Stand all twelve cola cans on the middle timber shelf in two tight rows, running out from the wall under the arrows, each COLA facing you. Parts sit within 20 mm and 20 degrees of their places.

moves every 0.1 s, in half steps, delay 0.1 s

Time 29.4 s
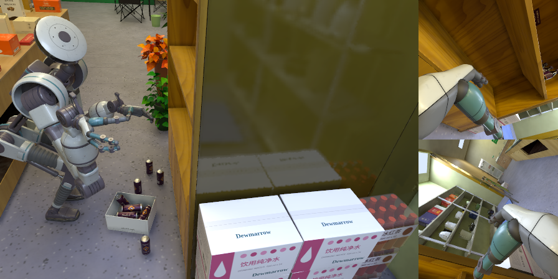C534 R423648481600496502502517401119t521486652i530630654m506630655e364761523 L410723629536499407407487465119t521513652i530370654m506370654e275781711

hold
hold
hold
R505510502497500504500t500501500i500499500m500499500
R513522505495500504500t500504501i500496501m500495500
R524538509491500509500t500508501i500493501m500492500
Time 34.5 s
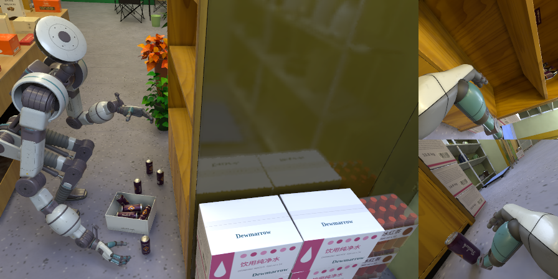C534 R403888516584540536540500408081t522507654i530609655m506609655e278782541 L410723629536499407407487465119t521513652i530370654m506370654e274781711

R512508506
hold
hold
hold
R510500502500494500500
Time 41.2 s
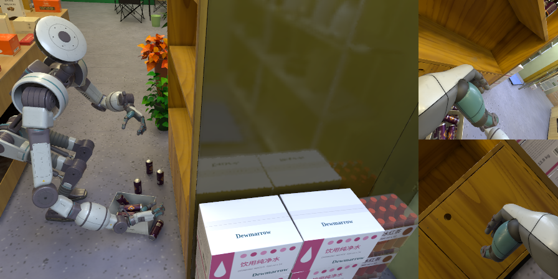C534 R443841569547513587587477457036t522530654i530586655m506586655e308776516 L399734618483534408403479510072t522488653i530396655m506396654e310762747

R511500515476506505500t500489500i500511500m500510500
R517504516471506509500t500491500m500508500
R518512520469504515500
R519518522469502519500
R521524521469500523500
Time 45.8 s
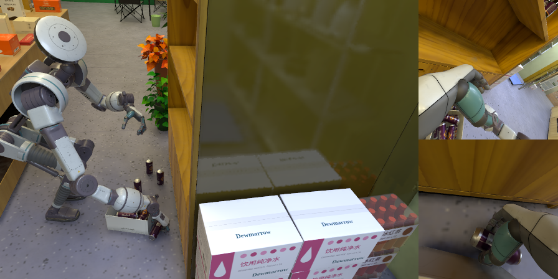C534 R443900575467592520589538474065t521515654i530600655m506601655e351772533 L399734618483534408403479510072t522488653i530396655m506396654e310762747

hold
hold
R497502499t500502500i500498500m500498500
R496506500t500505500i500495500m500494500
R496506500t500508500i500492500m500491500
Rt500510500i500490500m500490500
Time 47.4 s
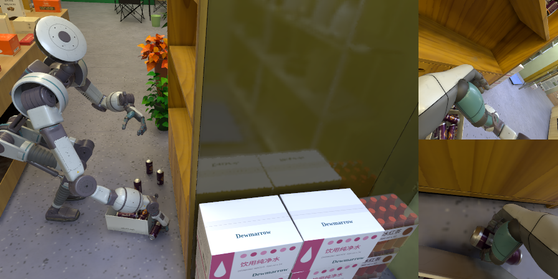C534 R443898574467592520589537474051t521522653i529593655m506594655e350772531 L400734617483534408403478510072t522488653i530396655m506396654e311762746

R515448504500490491500e495488461 L512504488504500505500
R515456504500484487500e495486461 L515506484504500505500
R516464506500480482500 L517506485504498505500
R512470506499476478500 L517508485504498505500
R509474505500472476500 L517504485504500505500
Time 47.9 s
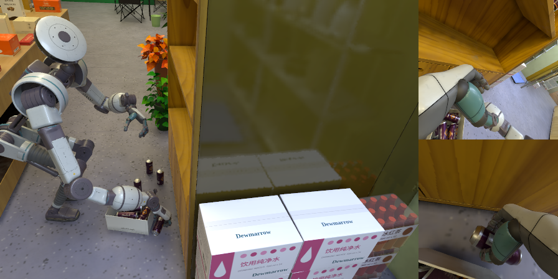C534 R447887575474595517595528484051t521522653i529593655m506594655e348769522 L403736614482536409404474509072t522488653i530396655m506396654e317764742

R504472503500470476500 L516506483504500505500
R503464501499470474500 L517506485504500505500
R496454500497470475500 L516506483504498505500
R492446497495468476500 L516504483504498505500
R487436495495468476500 L516506483504500503500
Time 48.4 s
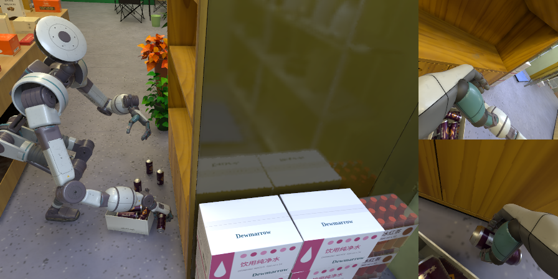C534 R448879576492599511599507509051t521522653i529593655m506593655e342766512 L408737610480538410405470508072t522488653i530396655m506396654e324765737

R481428492496468478500 L517506485505500502500
R478420491493468477500e475458428 L516506486506500504500
R477414489493468477500e477454429 L516504486506498504500
R473412489493470477500e472454431 L517506485504498505500
R473408486493472475500e468452433 L517506485504500505500
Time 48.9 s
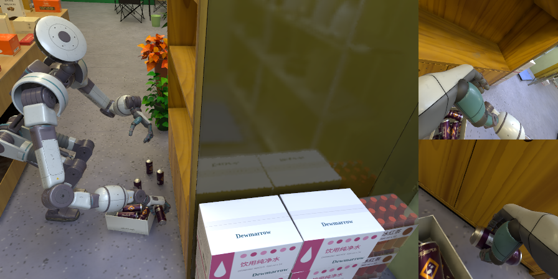C534 R444860574512599505592487537051t521522653i529593655m506593655e335758496 L412739606479541411406467506072t522488653i530396655m506396654e331766733

R469408486492472473500e463452436 L516504483506500504500
R467406487490472474500e460452439 L516506483506500504500
R465408486490472474500e455454446 L516506483506498504500
R465410488491474471500e451458452 L517506485506498504500
R465416488490476469500 L517504485505500502500
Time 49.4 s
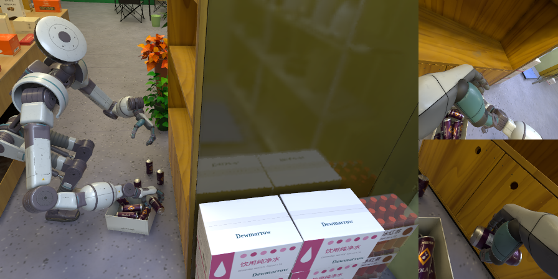C534 R437837571533594503575472560051t522522653i529593654m506593655e325746480 L416741602478545413407463504072t522488653i530396655m506396654e338766728

R466420489490476469500 L517506485505500502500
R466422489489476468500 L516506483506500504500
R467424491489478468500 L516504483506498504500
R469430495489478468500 L516504483506498504500
R471432496489478468500 L516506486506498504500
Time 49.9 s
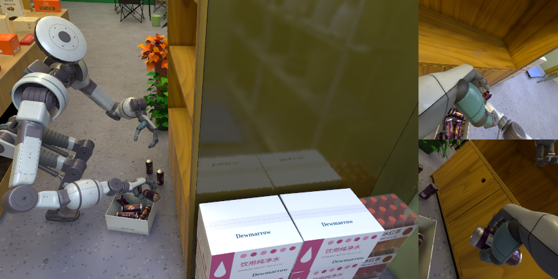C534 R429816568557582504551460576051t522522653i529593654m506593655e309738471 L421742598477548415408460502072t522488653i530396655m506396654e345765723

R472434498488478470500 L517506485506500504500
R474434501488476470500 L516506483507500501500
R478434504490474469500 L516506483507500501500
R476436505491472471500 L517506485508498503500
R477434508490472474500 L517504485506498504500
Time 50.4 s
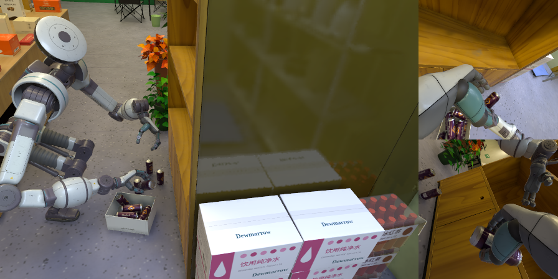C534 R423798568575565511523459588051t522522653i529592654m506593655e295735469 L425744594477552418409458499072t521488653i530396655m506396654e351764718

R480434509492470477500 L516504483505498502500
R483436510492470479500 L517506485507498501500
R485438509493470481500t500531493i500479496m500488496 L516506486507500501500
R487446510493474486500 L512504488505500502500
R491456509495478489500e513476485 L509504491504500503500
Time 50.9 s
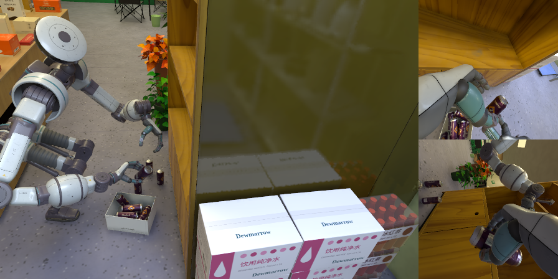C534 R417780572582549529488465593051t522522653i530592655m506593655e293726464 L429746590476557421411456495072t521488653i530396655m506396654e358762712

R496468506497484493500e510486493 L506502493503498501500
R495478504499488494500e506490495 L505500496
Re505494497 L503500496502500499500
hold
R500498500500500500500
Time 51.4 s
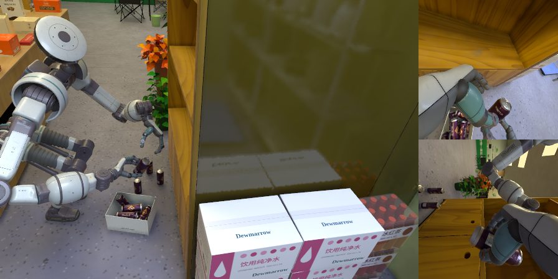C534 R416774573581546537476468592051t522521653i530592655m505592655e295723462 L431746589476558422411455494072t522488653i530396655m506396654e359762711

hold
hold
L496504491503496501500
L494510478504494500500
Rt499532492 L489520463509492500500
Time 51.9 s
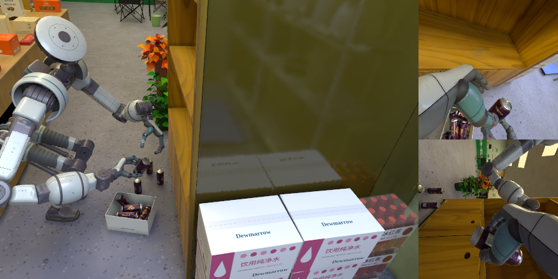C534 R416774573581546537476468592051t522521653i530592655m505592655e295723462 L431747588477558422411455493072t521488653i530396655m506396654e359762711

L486530451511490499500
L484538443511490499500e505510454
L485542441508492498500e501512455
L487538449e498512463
L490532460502498499500
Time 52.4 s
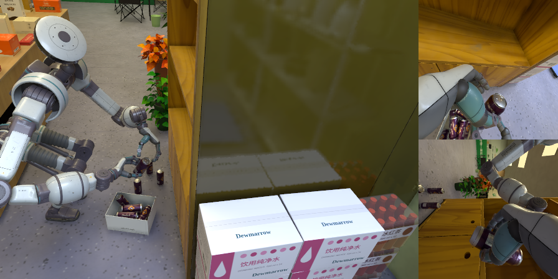C534 R416773573581546537476468592051t521521653i530592655m505593655e295723462 L428754576483564425412456483072t522488653i530396655m506396654e361764700

L494522474
L495514485
L497506495
hold
hold
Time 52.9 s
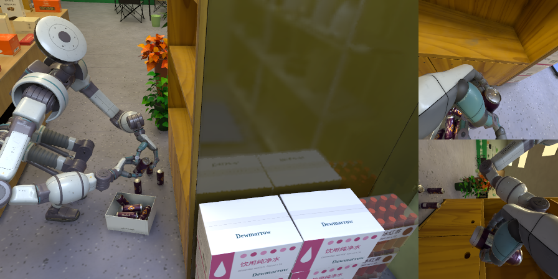C534 R416774573581546537476468592051t521521653i530592655m505593655e295723462 L426760570483565426412457482072t522488653i530396655m506396654e359767696

Lt500497500i500503500m500504500
Lt500494500i500507500m500507500
L500500500t500490500i500510500m500510500
Lt500489500i500511500m500511500
Lt500495500i500511500m500511500
Lt500497499i500502499m500500499
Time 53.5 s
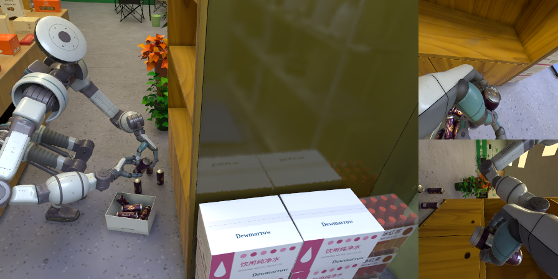C534 R416774573581546537476468592051t522521653i530592655m505593655e295723462 L426760570483565426412457482053t522480654i529407655m506406655e359767696

Lt501485497i500506498m500502498
Lt502472494i500512497m500505497
Lt502471494i500516497m500508498
Lt502470493i500519496m500512497
hold
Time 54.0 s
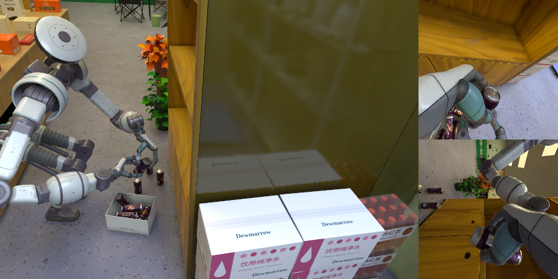C534 R416774573581546537476468592051t521522653i530592655m505593655e295723462 L426760570483565426412457482049t522477653i530408654m506407654e359767696

hold
R500498500t500524495i500485497m500490497 L500498500
Rt500508499i500495499m500497499 L500496500
R500496500t500499500i500501500m500501500 L500494500
R500494500
Ri500501500m500501500 L500494500
R497496499t499500500i500501500m500501500
R492498497t500498500i500503500m500503500 L500496500
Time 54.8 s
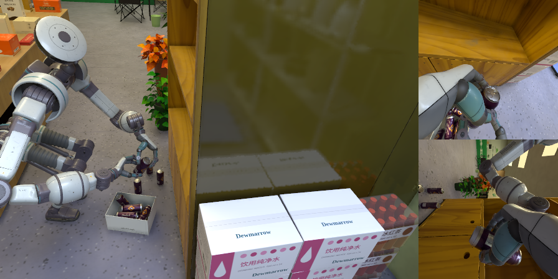C534 R416773573581546537476468592055t521519653i530594655m505594655e295722462 L426759570484565426412457482049t522477653i530409654m505407654e360767695

R483498492t500495500i500506500m500506500
R472490487t500492500i500509500m500508500
R461484483501498502500t500494500m500507500 L500496500
R453486480502496504500t500497500 L498492505497500499500
R450494479503494505500 L499486512494500496500
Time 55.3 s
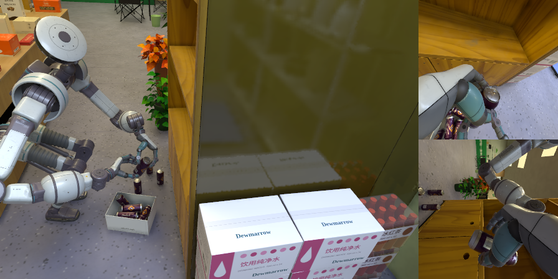C534 R410770570580546538476467591072t521511653i530603655m505603655e287717460 L426759570484565426412457482049t521477653i530409654m505407654e359767696

R454510482504490509500 L498470523490502494500
R462522485505488511500 L497450532485502492500
R473538490507486514500 L498430543481502489500e484496545
R482550495507484514500e520514504 L496418548477502489500e481496553
R491554500505484515500e530520503 L497406555474502488500e479494554
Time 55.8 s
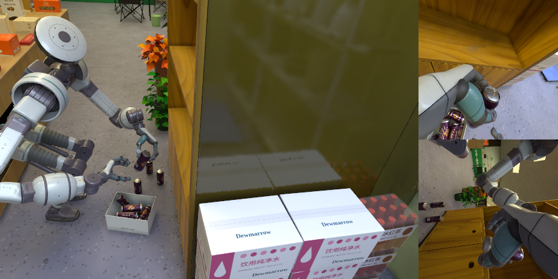C534 R400774567573551546471462588073t521511653i530604655m505604655e283714460 L426749576486558420409461487049t521477653i530409654m505407654e356767702

R496552500503486516500e537518503 L498404556472502487500e476498551
R500546500502490514500e539512499 L500400557472502487500e477496549
R502542499500492513500e535510499 L501408553473502489500e480496542
R502526499e524504500 L500440533481502493500
R500510500500498504500 L500476513
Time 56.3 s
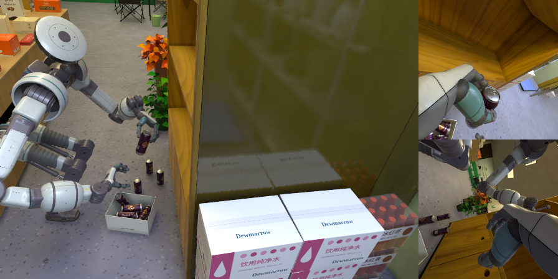C534 R398787567560557555467455583073t521511653i530604655m505604655e291719461 L426725589491539408405470497049t521477653i530409654m505407654e351766715

L500498500498500501500
hold
R500502500t500503500i500499500m500498500 L500492504497500499500
R503516501498498505500t500506500i500495500m500494500 L502460523489500496500
R504532500496496511500 L504424542480500494500
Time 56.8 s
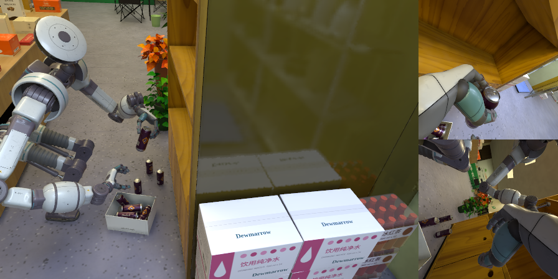C534 R398789567559559556467454583072t521512653i530604655m505604655e292719460 L426721591491536407404471498049t521477653i530409654m505407654e350766716

R508540498496496515500t500504500i500495500m500495500 L507402552475500494500
R509540500496496515500i500498500m500498499 L509398551474500497500
R509538500495498513500t501509499i500494499m501496499 L512398549477498498500e516482519
R510536502493500514500t500501500i500499500m501500500 L516398548478498499500
R510534502492500515500 L520396546481498502500t504470493m501512497
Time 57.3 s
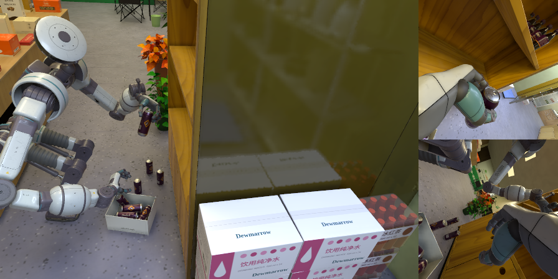C534 R400799567550567555470454583054t522521653i530595654m506596654e302722461 L428695604493516402403475503049t521477653i530409654m505407654e352761722

R512532503492500515500t500497500m500501500 L520396543483500506500
R511530504492500515500t500499500 L523394540487500506500
R510530506494500516500 L527396538490500507500
R512528506493500514500 L528392536493498508500
R510530506493500514500 L529392533498496510500
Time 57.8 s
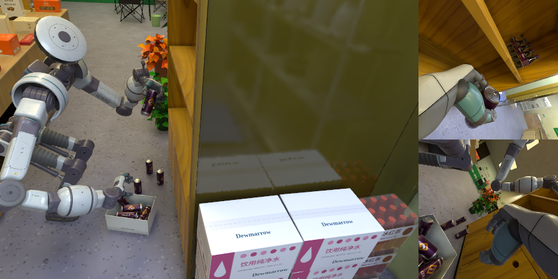C534 R403808568540577550476455586058t521519653i530597655m506597654e310724463 L434668614493504400405471506049t521477653i530409654m506407654e367750723

R511528508492500515500 L529388528502496510500
R511530508492498517500 L529388524506496508500
R511528508493498514500 L528386522511494508500
R509528509493498514500 L527384520512492507500t505470493i499519496
R508528512493498514500 L521382517516492506500
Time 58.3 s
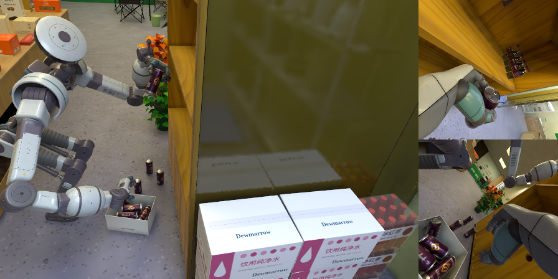C534 R405816570529584546481458589058t521519653i530597655m506597654e318728466 L441640621496508400407463501049t521477653i530409654m506407654e388723725

R509528514493498514500 L519382513520490504500
R509530514493496514500 L516380510523488502500
R509530514493496514500 L512378507524486500500
R507530514494496516500 L509378505525484497500
R505528515494496516500 L506380504526482494500
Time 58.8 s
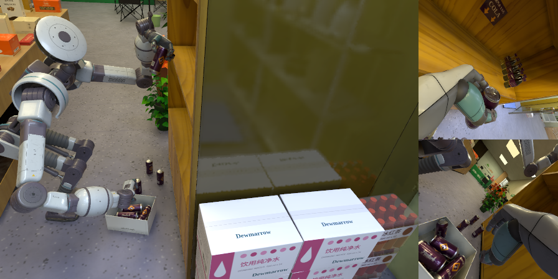C534 R406823573518589542483460590058t521519653i530597655m506597654e324732469 L446614624504525403409462487049t522477653i529409654m506407654e400692725

R506528517493494514500 L504382503528478493500
R506530517493494514500 L503386501527476492500e503342488
R507530519493494514500 L502394499526476490500e484340503
R505530520493494514500 L506404499527474487500e466340516
R503528521493494512500 L512418501524472484500e458358518
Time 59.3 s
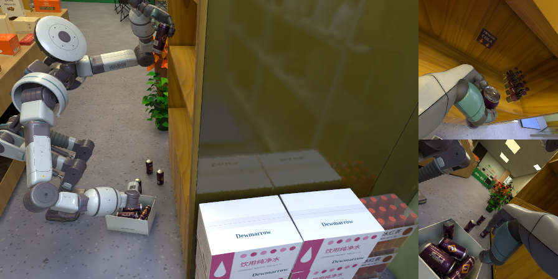C534 R407831577504592538484463591058t521519653i530597655m506597654e333738476 L448586624523546414411473462049t522477653i529409654m506407654e403652723

R503528521493494512500 L518434500522470485500e466386498
R504526522493494512500 L527456501519468484500e481422483
R504530522493494512500 L539476497517468485500e489444476
R501528526491494513500 L552500498515466484500
R504526527491494513500 L558516501511466486500
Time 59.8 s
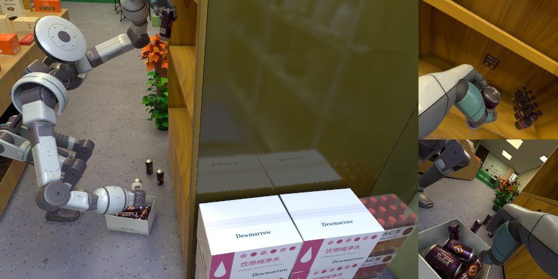C534 R408839582492594533484466593058t521519653i530597655m506597654e341744484 L454571625549556434423494437049t523477653i529409654m506407654e395625722

R500524529490492511500 L564536501507464488500
R501524530490492511500 L573550501506464488500
R501522530489494510500 L579566498502464490500e518518476
R499522531489494510500 L581576499500466491500e518524478
R500518533488494508500 L580582500497468495500t502470493e524532471
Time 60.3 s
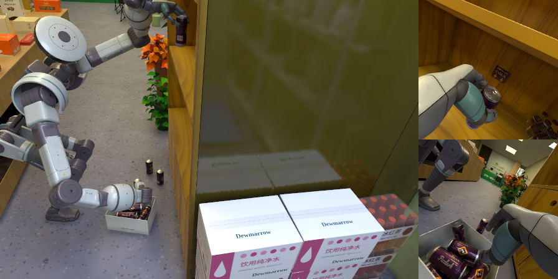C534 R408845589480595524481473594058t521519653i530597655m506597654e350748493 L472580627572554456445505416049t523478653i529409654m506407654e398624716

R498518534488496508500 L578582501496468495500e525536468
R501518530487496506500 L578582501494470496500e527540463
R495522527489496505500 L578582501494472496500e526540461
R499522522490498502500 L580570505492476497500e522532463
R497526517493498503500 L579558507493480499500e517528465
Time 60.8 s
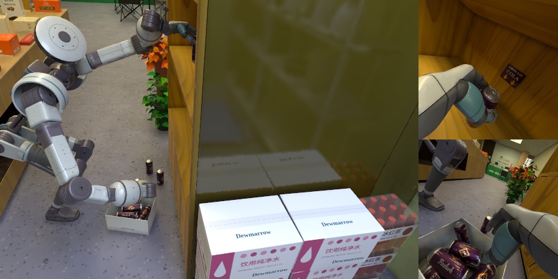C534 R407850596474596513479481596058t521519653i530597655m506597654e357751501 L493601628584549475470504405049t522478653i529409654m506407654e404633708

R497528512 L578540510495484498500e513520467
R494532507 L576532511497488499500e511518468
R496528502 L567518510e508508474
R498522501499500498500 L553504510e503500483
R496516502 L536496510499500498500
